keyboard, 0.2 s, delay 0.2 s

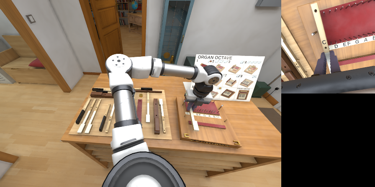R 283 469 344, 0 100 0, 99 0 -16, 11. Base. Camera 1459, 0 71 70, 100 0 0

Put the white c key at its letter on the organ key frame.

> f9 x11
